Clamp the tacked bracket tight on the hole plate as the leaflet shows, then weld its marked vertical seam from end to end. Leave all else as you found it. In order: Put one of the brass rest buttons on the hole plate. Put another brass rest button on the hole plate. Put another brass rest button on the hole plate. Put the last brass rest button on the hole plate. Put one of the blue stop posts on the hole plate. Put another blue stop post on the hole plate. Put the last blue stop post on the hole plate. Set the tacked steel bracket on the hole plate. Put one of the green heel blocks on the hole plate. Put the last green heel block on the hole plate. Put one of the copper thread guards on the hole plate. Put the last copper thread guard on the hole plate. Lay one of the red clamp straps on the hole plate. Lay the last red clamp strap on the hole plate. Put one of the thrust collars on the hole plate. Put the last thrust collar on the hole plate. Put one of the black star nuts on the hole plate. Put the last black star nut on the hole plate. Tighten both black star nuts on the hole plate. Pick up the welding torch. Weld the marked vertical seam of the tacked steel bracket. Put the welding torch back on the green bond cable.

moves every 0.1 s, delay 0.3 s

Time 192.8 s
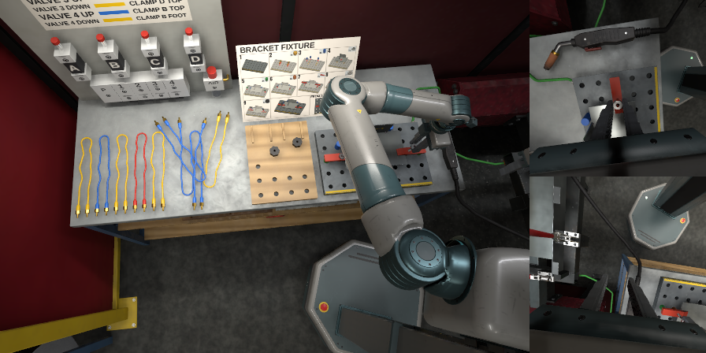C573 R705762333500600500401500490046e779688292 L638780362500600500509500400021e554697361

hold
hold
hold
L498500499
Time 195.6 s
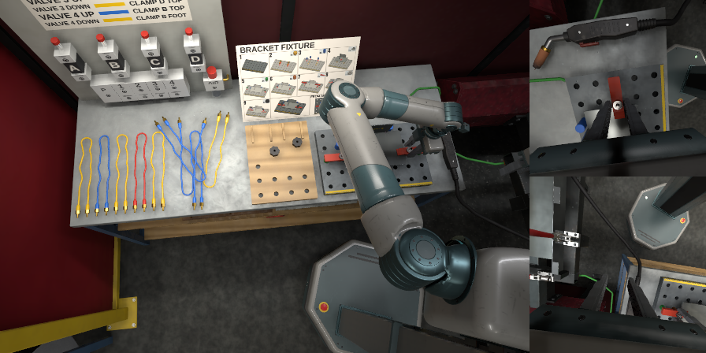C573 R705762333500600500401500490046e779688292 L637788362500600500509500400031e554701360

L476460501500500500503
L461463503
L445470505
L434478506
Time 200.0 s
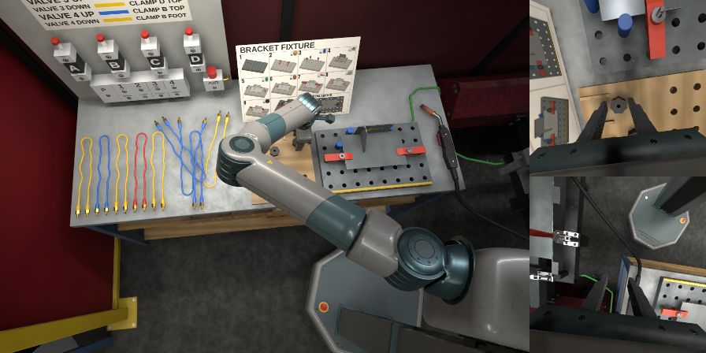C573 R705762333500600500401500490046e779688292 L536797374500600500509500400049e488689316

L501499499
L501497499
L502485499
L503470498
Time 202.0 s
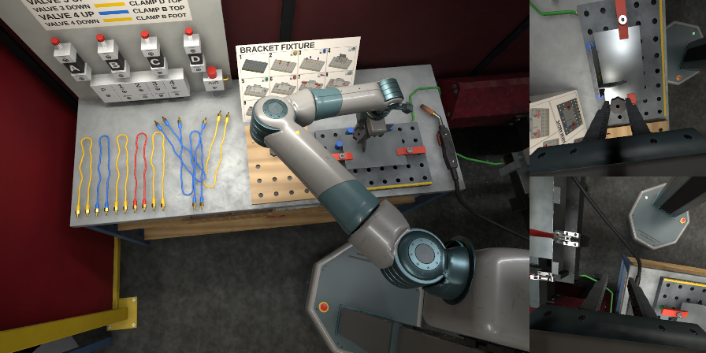C573 R705762333500600500401500490046e779688292 L591769368500600500509500400036e512686343

L575502490
L571505491
L564508491
L555512492
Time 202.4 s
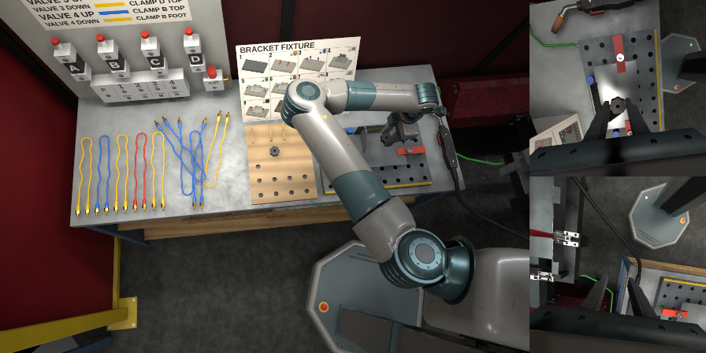C573 R705762333500600500401500490046e779688292 L612769365499600500509500400036e527687352

L541516494
L528519496
L515519497
L507516498
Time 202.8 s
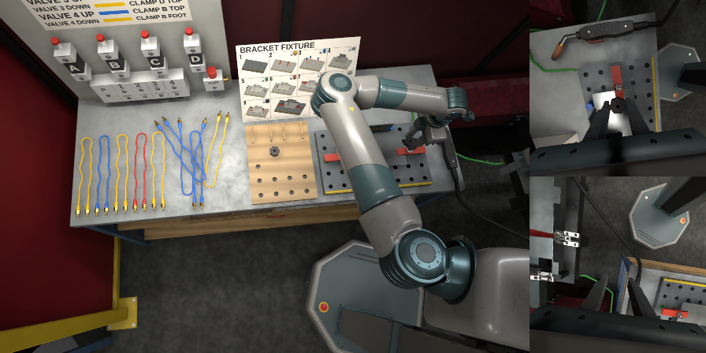C573 R705762333500600500401500490046e779688292 L632772363499600500509500400036e547691360

L502511499
hold
hold
hold
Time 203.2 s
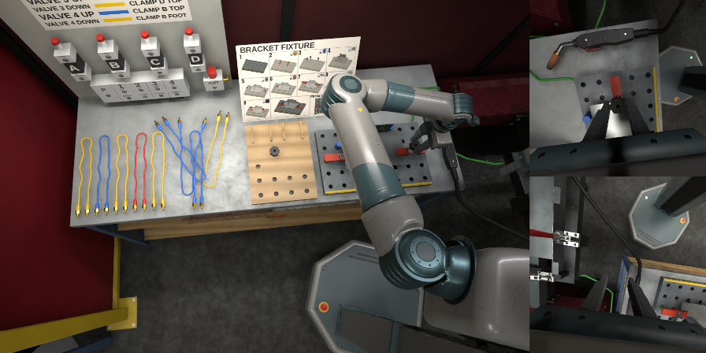C573 R705762333500600500401500490046e779688292 L638778362500600500509500400036e554696361

L499500499
hold
hold
hold
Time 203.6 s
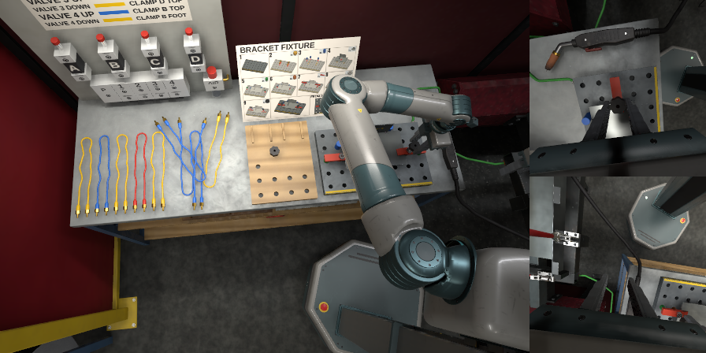C573 R705762333500600500401500490046e779688292 L638779362500600500509500400036e554696361

hold
L498499499
hold
hold
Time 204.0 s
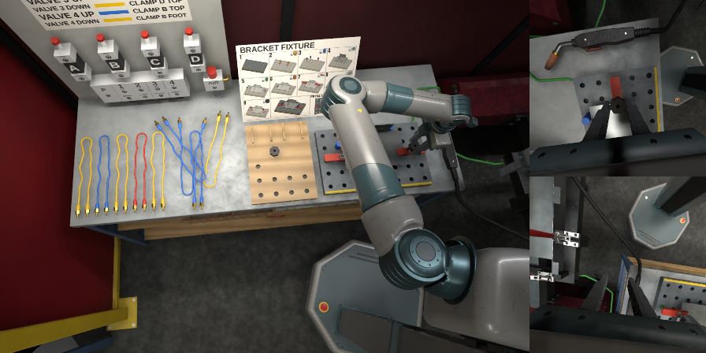C573 R705762333500600500401500490046e779688292 L638779362500600500509500400036e554696361

hold
hold
L499504499
L498509499
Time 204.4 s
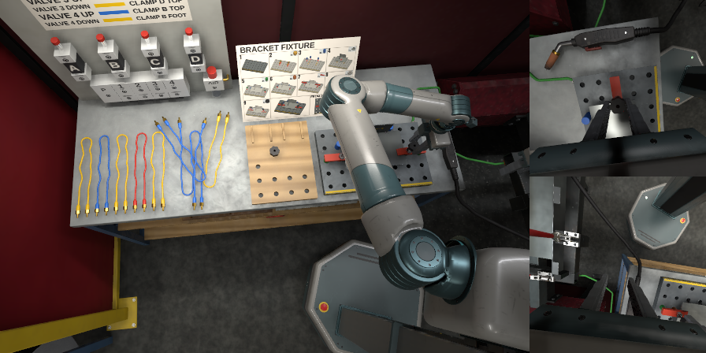C573 R705762333500600500401500490046e779688292 L637779362500600500509500400036e554696361

L498512499
L499511499
L499508499
hold
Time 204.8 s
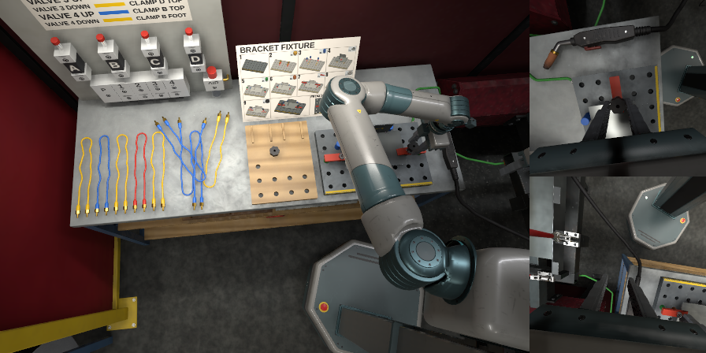C573 R705762333500600500401500490046e779688292 L637781362500600500509500400036e554697361

hold
hold
L499502499
L499495499
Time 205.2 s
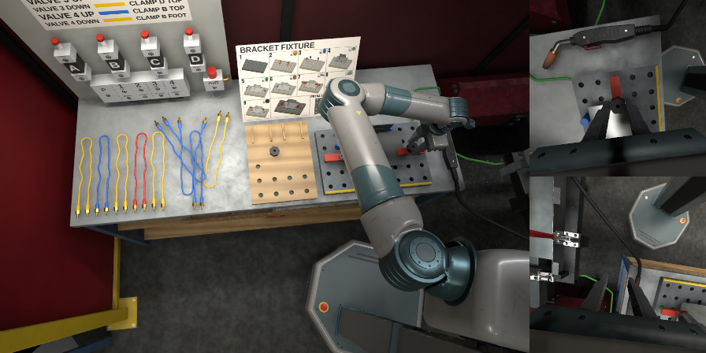C573 R705762333500600500401500490046e779688292 L637781362500600501509501400036e554698360

L498486498
L498483498
hold
hold
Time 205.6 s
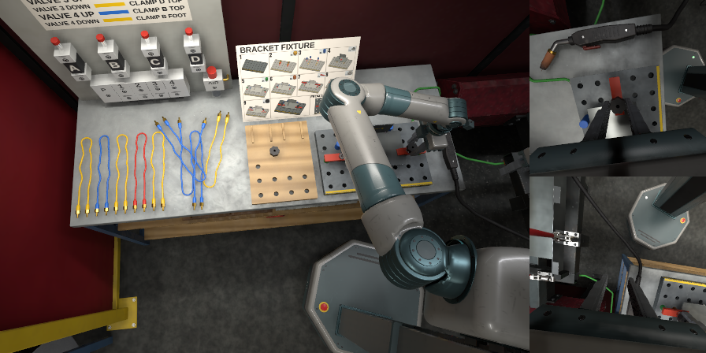C573 R706762333500600500401500490046e779688292 L637783362500600500509500400036e554699360

L499497499
hold
hold
hold
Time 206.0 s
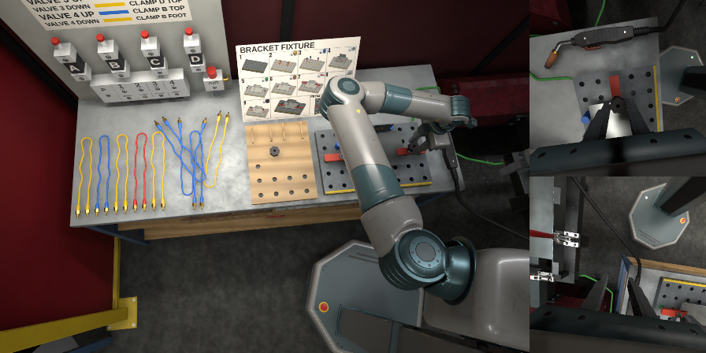C573 R705762332500600500401500490046e779688292 L637779361500600500509500400036e553696361

hold
L500501499501500499500
L501504500
L501506501
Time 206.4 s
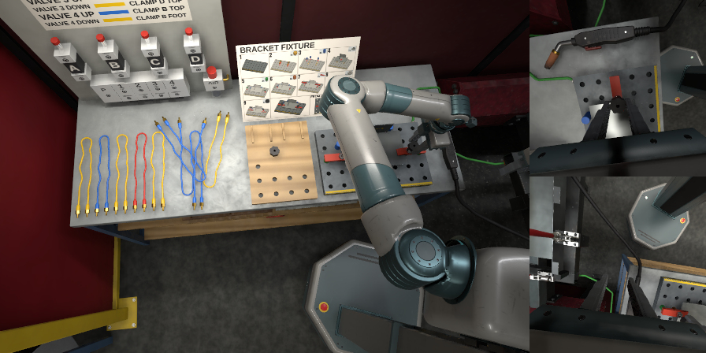C573 R705762333500600500401500490046e779688292 L637779362500600500509500400036e554696361

L500507500500500499500
L500507500
L499507499
L499505499
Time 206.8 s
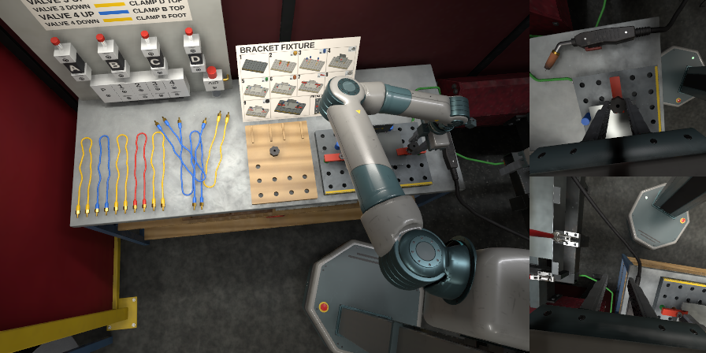C573 R705762333500600500401500490046e779688292 L637780362501600501509501400036e553697361

hold
L500501500
hold
hold
